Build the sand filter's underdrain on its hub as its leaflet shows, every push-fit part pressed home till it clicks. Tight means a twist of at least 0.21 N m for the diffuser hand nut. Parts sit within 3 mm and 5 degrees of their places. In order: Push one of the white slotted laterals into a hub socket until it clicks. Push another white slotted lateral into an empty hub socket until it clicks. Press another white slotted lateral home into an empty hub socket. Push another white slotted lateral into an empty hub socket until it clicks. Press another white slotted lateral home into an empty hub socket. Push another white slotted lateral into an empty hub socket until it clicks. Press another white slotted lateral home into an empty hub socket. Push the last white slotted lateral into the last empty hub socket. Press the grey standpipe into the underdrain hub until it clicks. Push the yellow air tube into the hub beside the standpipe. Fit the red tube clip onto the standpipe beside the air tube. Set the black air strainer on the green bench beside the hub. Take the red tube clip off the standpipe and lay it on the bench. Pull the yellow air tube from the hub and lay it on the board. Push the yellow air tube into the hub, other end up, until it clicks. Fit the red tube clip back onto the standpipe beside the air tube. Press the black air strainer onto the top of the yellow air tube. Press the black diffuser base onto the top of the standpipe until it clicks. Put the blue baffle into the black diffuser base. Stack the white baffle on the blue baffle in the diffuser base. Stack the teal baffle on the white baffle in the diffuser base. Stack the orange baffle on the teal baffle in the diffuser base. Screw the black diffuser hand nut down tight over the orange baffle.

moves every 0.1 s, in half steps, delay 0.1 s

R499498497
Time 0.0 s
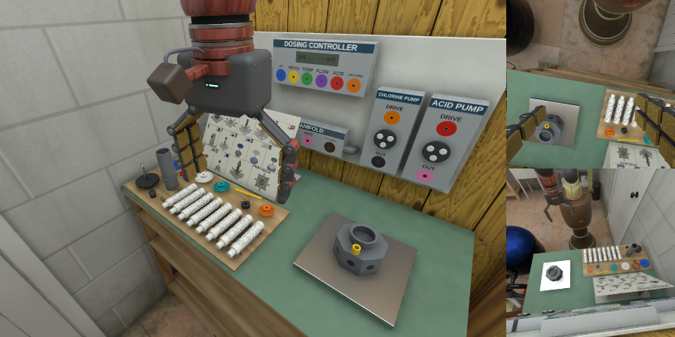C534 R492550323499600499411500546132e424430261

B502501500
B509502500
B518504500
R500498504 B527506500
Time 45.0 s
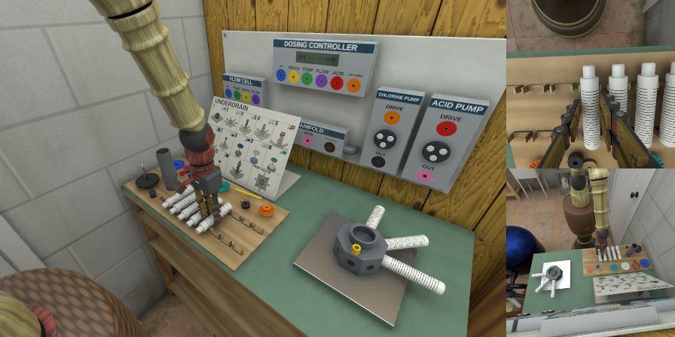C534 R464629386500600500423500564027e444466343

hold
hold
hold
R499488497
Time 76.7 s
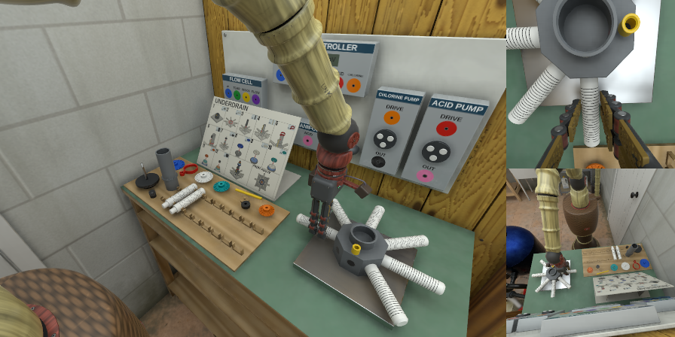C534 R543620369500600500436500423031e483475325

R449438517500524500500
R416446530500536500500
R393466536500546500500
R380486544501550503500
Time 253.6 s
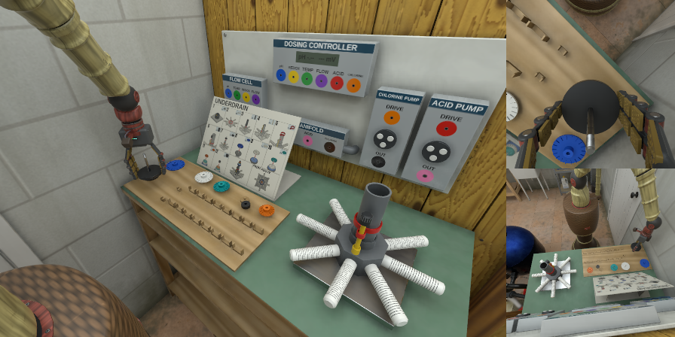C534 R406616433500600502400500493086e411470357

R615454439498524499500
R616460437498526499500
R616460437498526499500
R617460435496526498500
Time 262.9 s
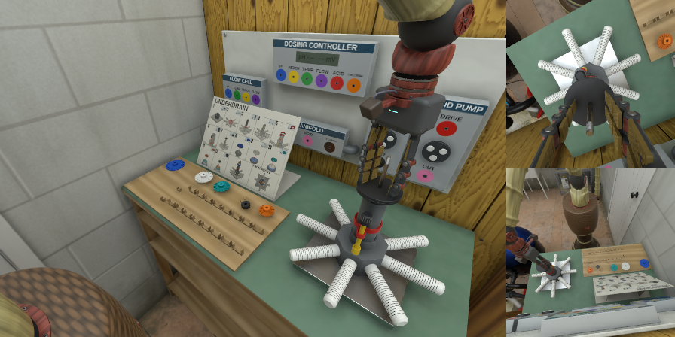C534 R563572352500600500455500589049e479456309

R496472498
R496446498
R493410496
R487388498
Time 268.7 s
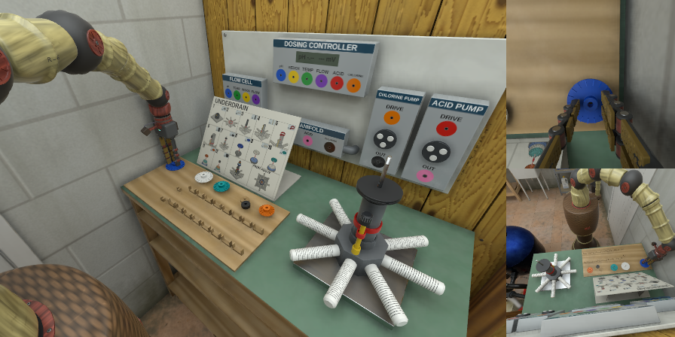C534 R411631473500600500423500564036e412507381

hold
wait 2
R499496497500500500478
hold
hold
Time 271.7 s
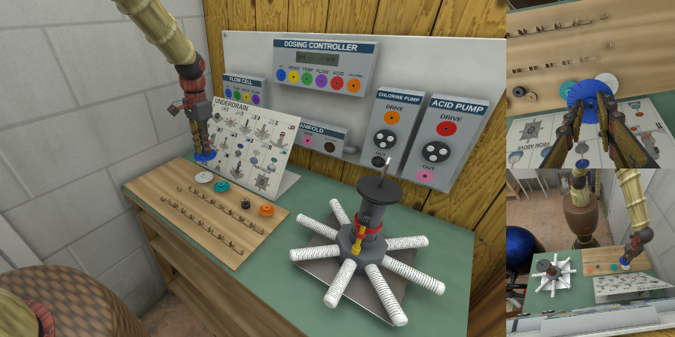C534 R459596434500600501432499573022e435463351

R599444422498508499500
R599444422498508499500
R597444421498508499500
R597442421498508499500
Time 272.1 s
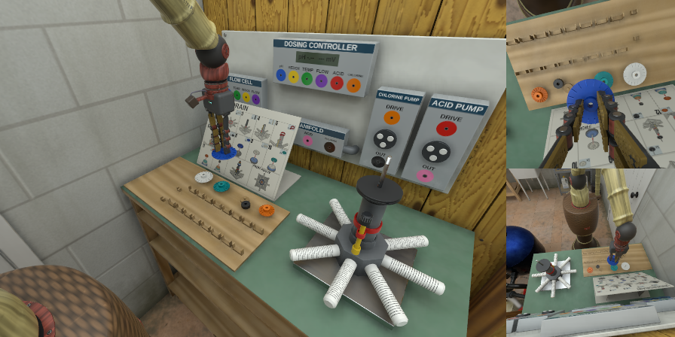C534 R478585419499600501436499577022e443455339

R598442419498508499500
R600442420498508499500
R600444420498508499500
R599444422498508499500
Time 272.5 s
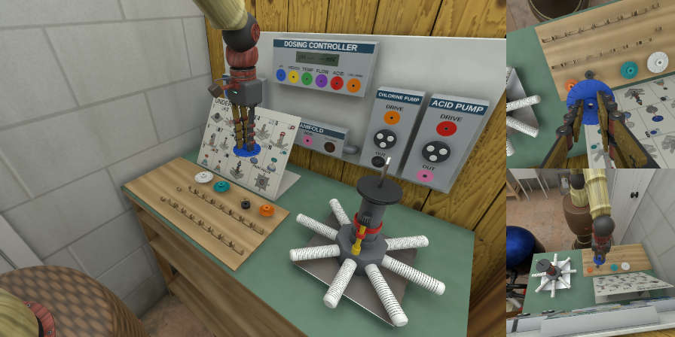C534 R498574403499600501440499580022e449449328

R597444421499508497500
R598442419499506497500
R598442419498506499500
R599442422498508499500
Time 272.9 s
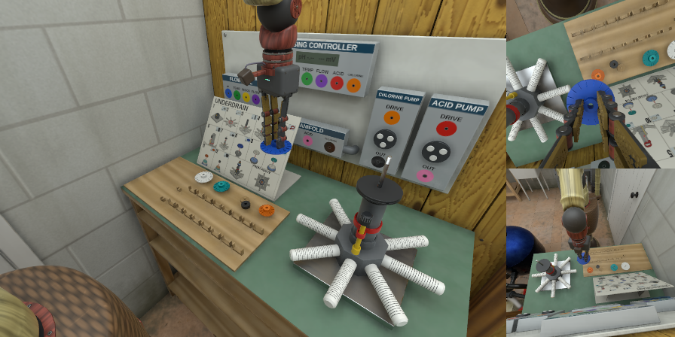C534 R517563387499600501444499583022e454445318

R597444421496508498500
R596444423496508498500
R596442423498508499500
R595446420498508499500
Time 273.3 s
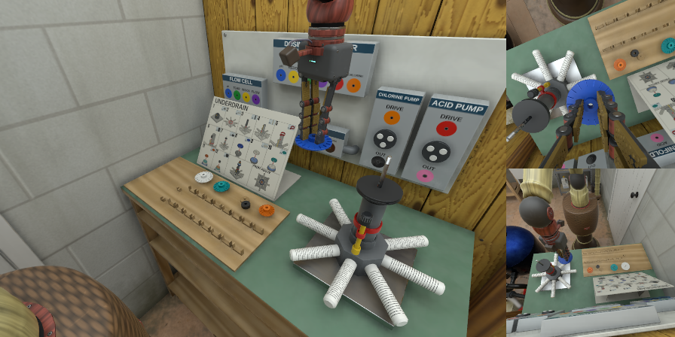C534 R537553372499600500449499586022e460444312

R596448418499508497500
R592458423499508497500
R587468427499506497500
R569490441498506499500
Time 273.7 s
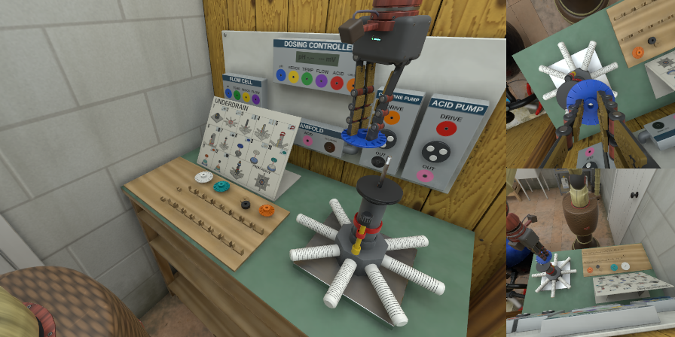C534 R556545356500600500454499589022e468445306

R545508462
R520518481
hold
R496500498
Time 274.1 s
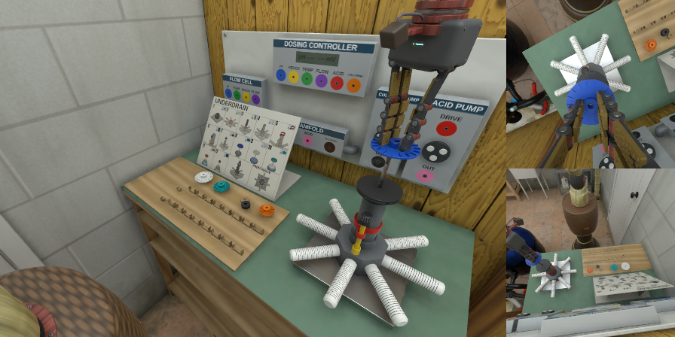C534 R564547351500600500455500589022e473448305

R494496499
hold
hold
hold
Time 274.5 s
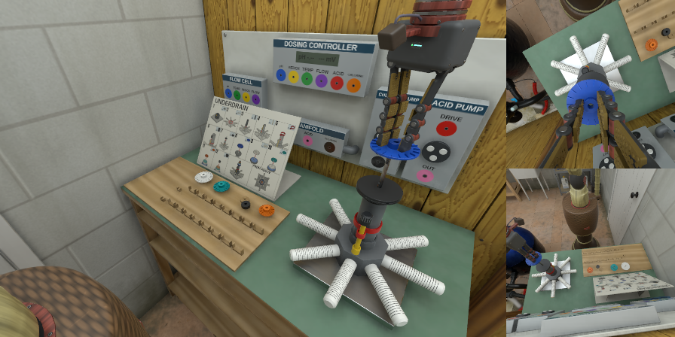C534 R563547351500600500455500589022e473448305

R496496500
R492496503
hold
hold
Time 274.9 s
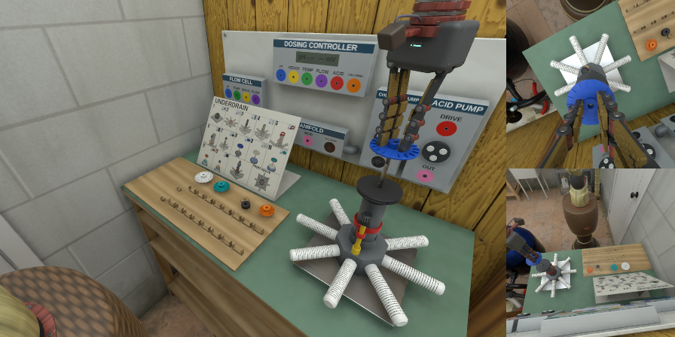C534 R563547352500600500455500589022e472448306

hold
R498500499
R499510502
R499522502501500503500
R499522502
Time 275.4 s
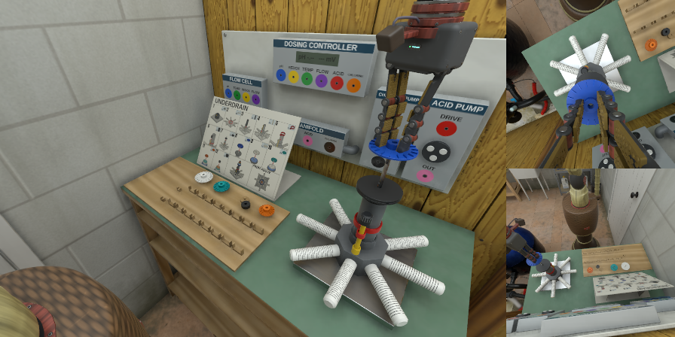C534 R563549352500600500455500589022e474449306

R497514501
R496508500
R495508497
R496506498
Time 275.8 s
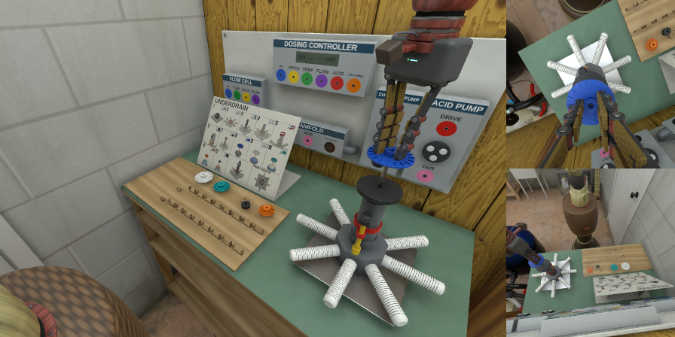C534 R563553352499600500455499589022e475450307

hold
hold
hold
hold
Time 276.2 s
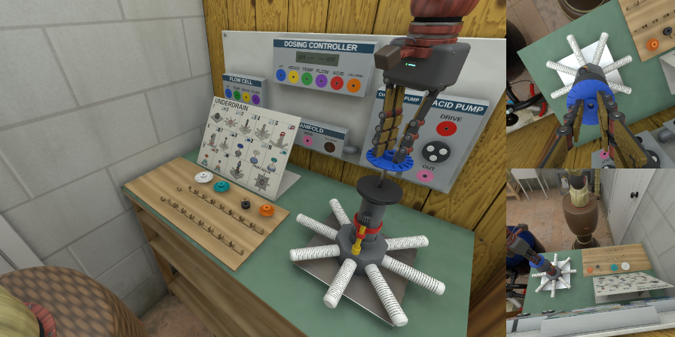C534 R563554352499600500455499589022e475450307

hold
hold
R496496498
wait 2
R496510498
R496528498
R495550497
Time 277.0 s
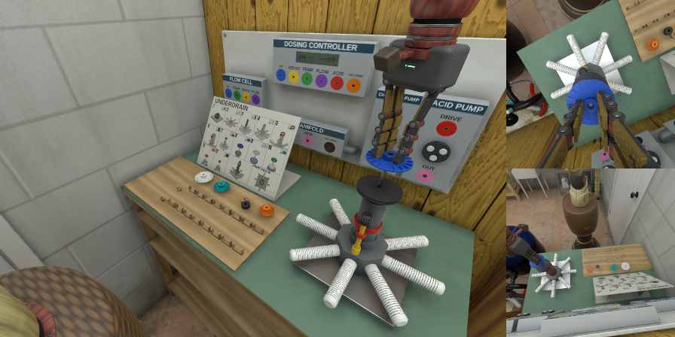C534 R563556352499600500455499589022e475451307

R496558500
R496556500
R496544500
R495530497
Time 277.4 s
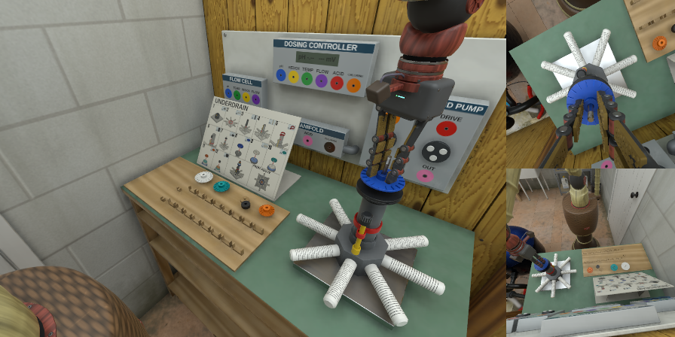C534 R563568352498600500455499589022e478454308

R496518498
R496506498500498500500
hold
hold
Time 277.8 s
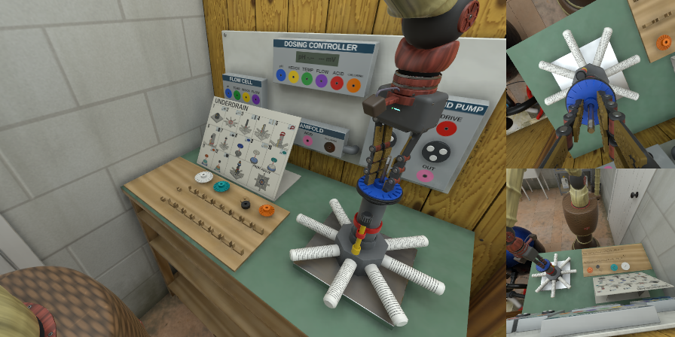C534 R563571352499600500454500589022e479455309

R496498498500500500514
hold
hold
hold
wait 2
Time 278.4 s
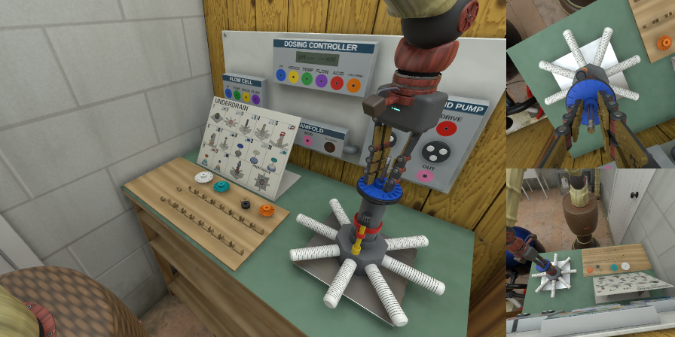C534 R563571352499600500454500589030e479455309

hold
hold
R496496500
R496478500
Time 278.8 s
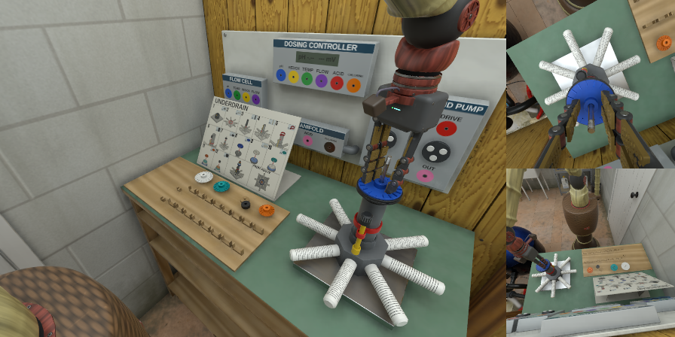C534 R563571352499600500454500589036e479455309

R496452498
R498412499
R493390501
R470394521500494500500
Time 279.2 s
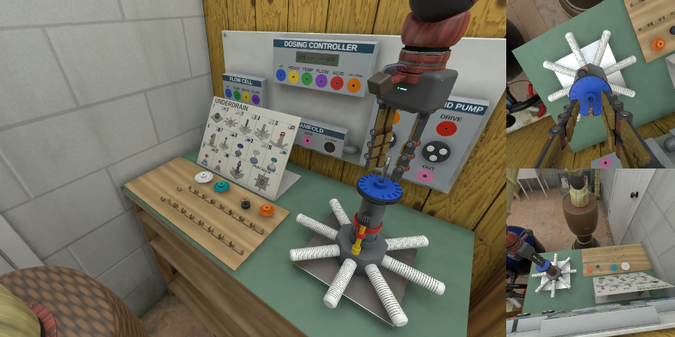C534 R563556352499600500454500589036e475450307

R444422541500488500500
R420472563499482502500
R408512573499480502500
R405544576500480500500
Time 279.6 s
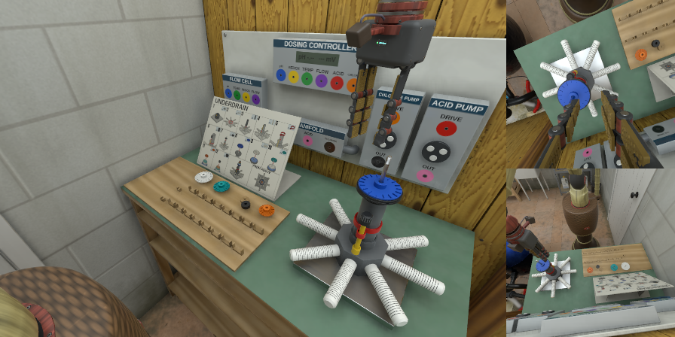C534 R549549363499600500445500584036e466445309

R408554573500480500500
R407556570502480501500
R408558568502480501500
R410558569502480501500
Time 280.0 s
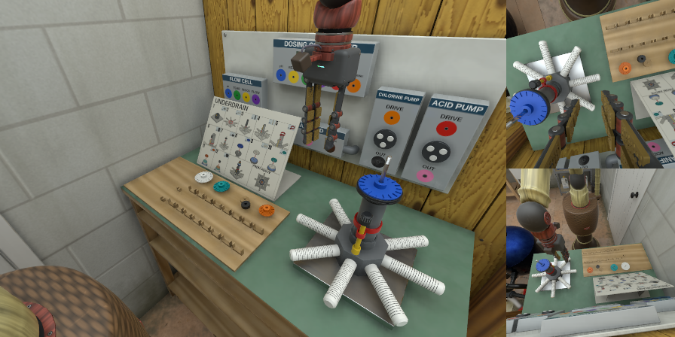C534 R531561378499600499434500575036e459446316

R410558569502480501500
R409558571502478501500
R409558571502478501500
R409558571502480501500
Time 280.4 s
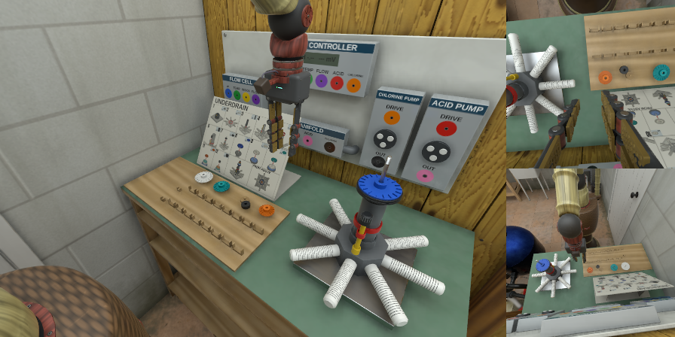C534 R513573392499600499423500564036e455449324

R410558569502480501500
R410560569502480501500
R412558570503480499500
R412560570503480499500
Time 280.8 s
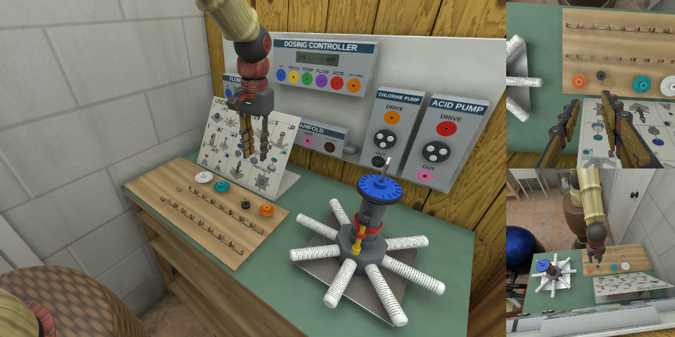C534 R495586407500600499415500553036e450454334

R413558568502480501500
R413560568502480501500
R413558568502480501500
R412558570502478501500
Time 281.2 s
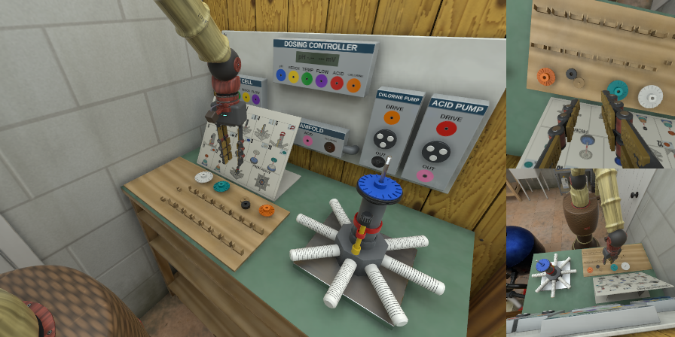C534 R477598421500600499409501541036e444462346

R414558571502478501500
R414558569502480501500
R415558568504480502500
R420552563504480500500
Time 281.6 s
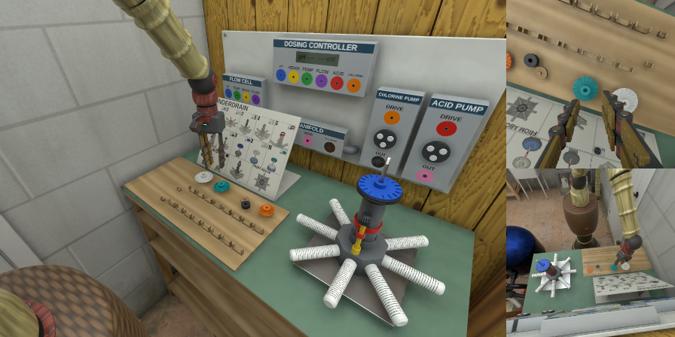C534 R459611435500600499404501527036e437473358

R430548557503482499500
R447534543502488501500
R463522529502492501500
R484508514
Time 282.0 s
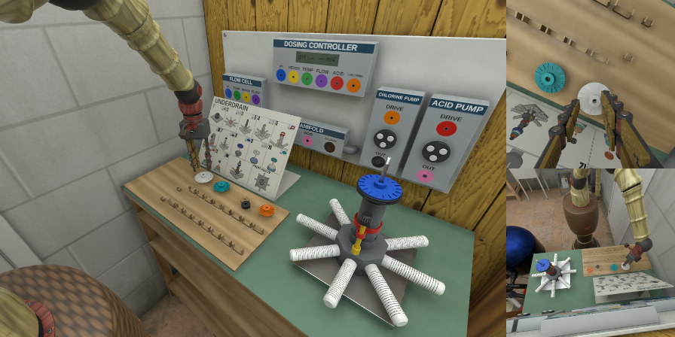C534 R447619445501600499402501518036e431481366

hold
hold
hold
hold
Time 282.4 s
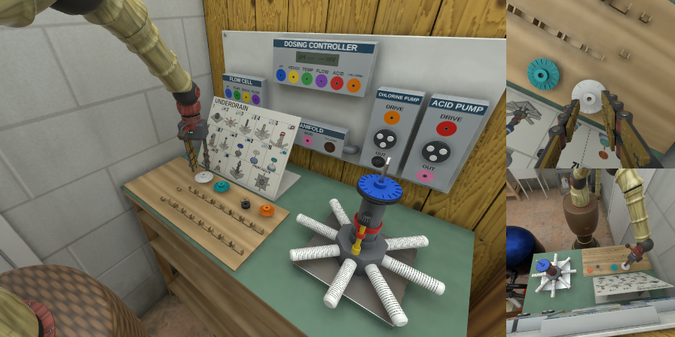C534 R446620446501600500401501517036e431482366

hold
hold
R504496496
R506496496
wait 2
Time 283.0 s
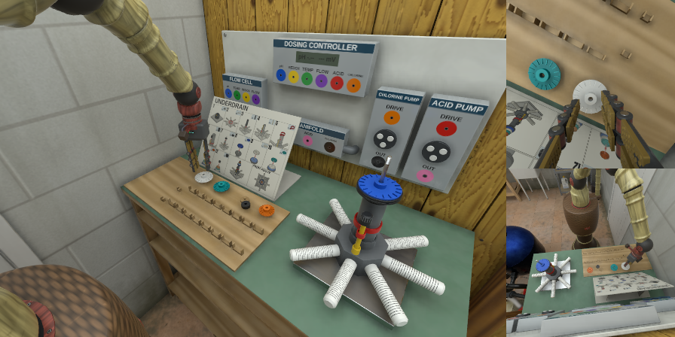C534 R447620446501600500401500517036e431482366

hold
R499518497
R500540500501498503500
R501546498
R503528499
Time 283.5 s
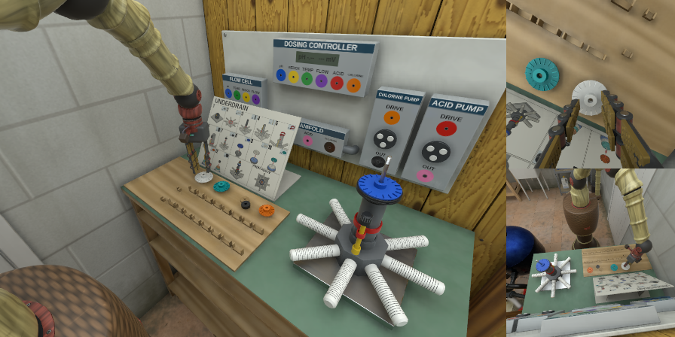C534 R447626446500600500401500516036e432487368

R501510498
hold
hold
hold
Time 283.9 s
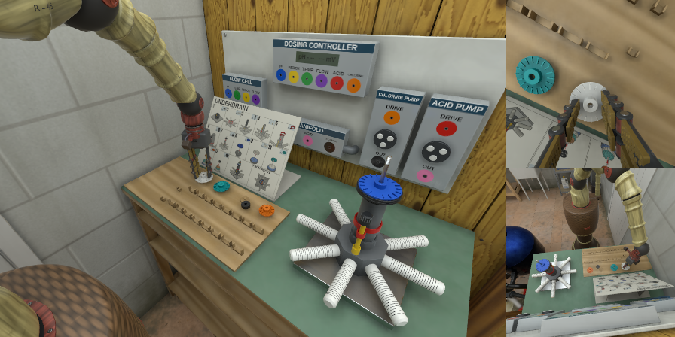C534 R447628446499600500401499516036e432487369

hold
R501496498500500500478
hold
hold
R500496496
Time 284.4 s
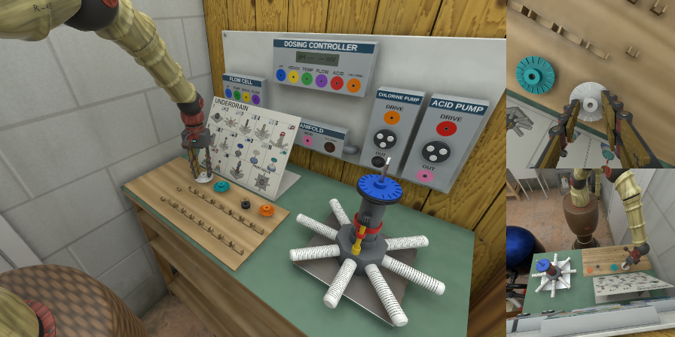C534 R447628446499600500401499516031e432488369

hold
hold
hold
hold
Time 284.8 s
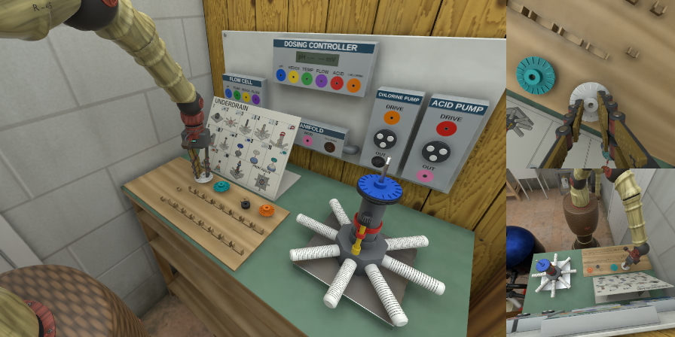C534 R447628446499600500401499516022e432487369

hold
hold
R501490498
R501480498
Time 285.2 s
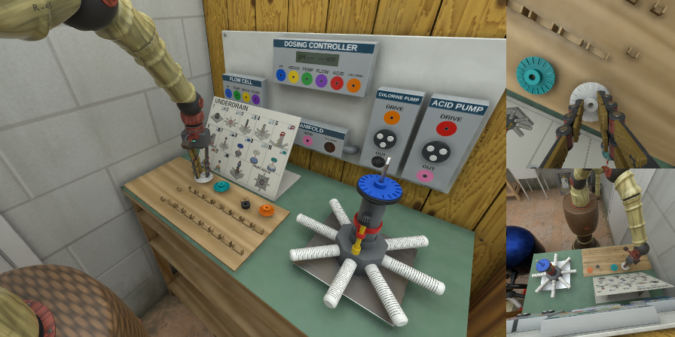C534 R447628446499600500401499516022e432487369

R510460489500502500500
R528442474500506500500
R552430454500512500500
R573424438500518500500
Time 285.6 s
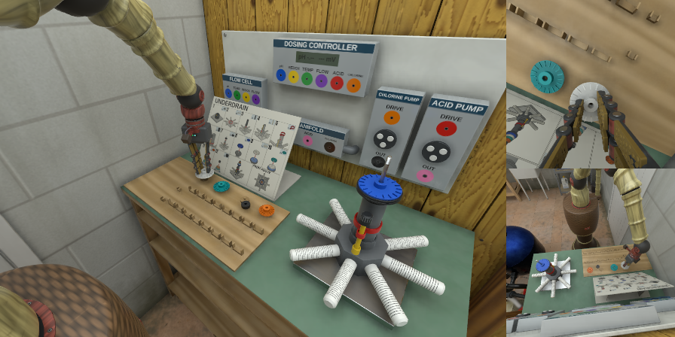C534 R452619442500600501402500520022e434479363

R585426428500520500500
R590428426498522499500
R591432424498522499500
R591432424498520499500
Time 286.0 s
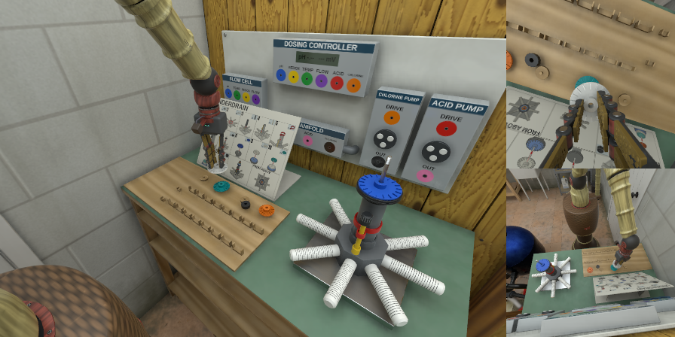C534 R469604428500600501406499535022e441466351

R592432423498520499500
R592432423498522499500
R592432423498522499500
R592432423498522499500
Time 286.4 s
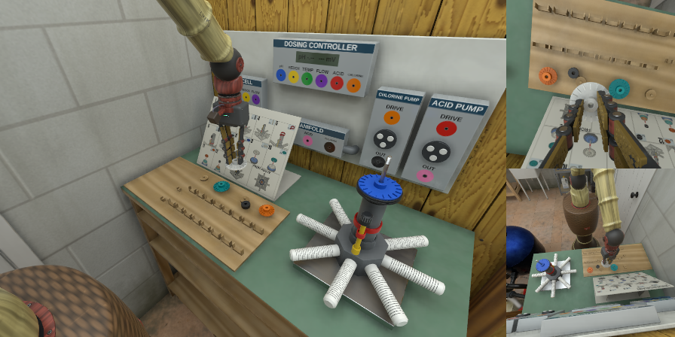C534 R487591413500600501412499548022e448457338

R592432423497520501500
R592434423498522499500
R593434421498522499500
R593434421498522499500
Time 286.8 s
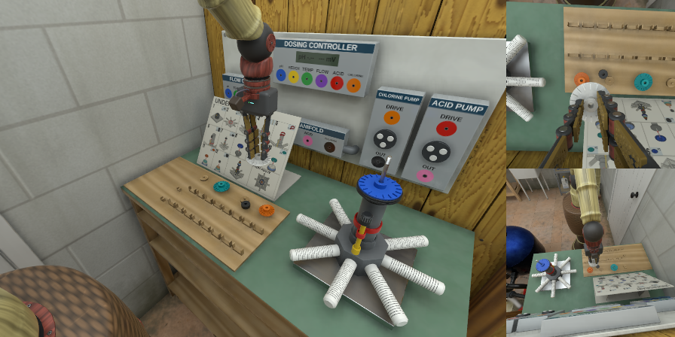C534 R506579398500600501420499561022e453450327

R594432424498520499500
R591432424498520499500
R591432424498522499500
R591432424498522499500
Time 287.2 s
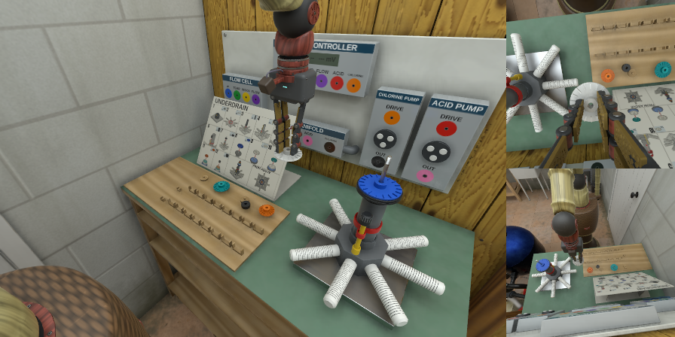C534 R524565383500600501430499572022e457446317

R592434423498522499500
R592432423498520499500
R590434422498520499500
R589436424498520499500
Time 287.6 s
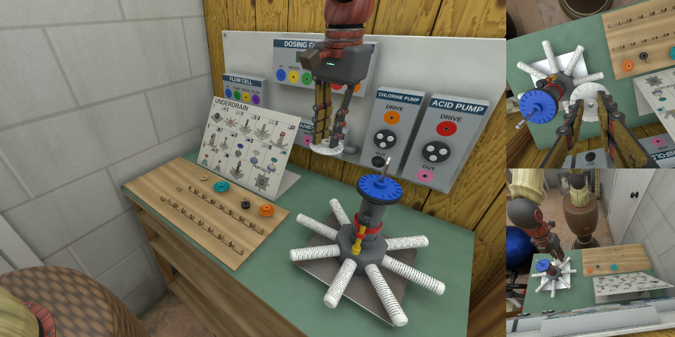C534 R543552367499600501441499581022e463444310

R588448425498520499500
R584460430499520497500
R566482443499516497500
R541502462499512497500
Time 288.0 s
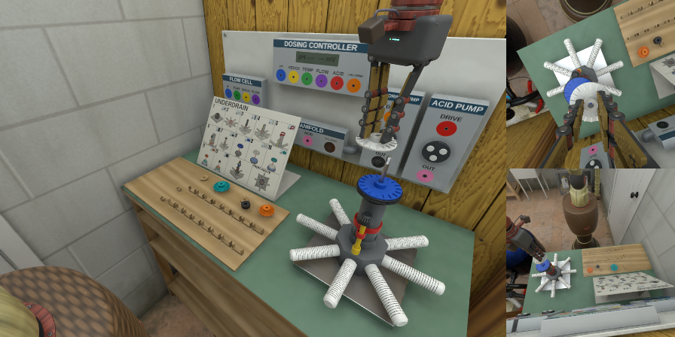C534 R561545354500600501453499588022e470446306

R516516481
R503508495
hold
hold
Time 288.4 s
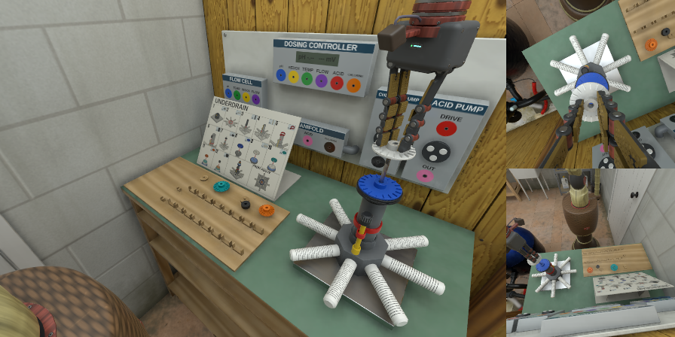C534 R563547351500600500455500589022e472447305

hold
hold
hold
R496496500
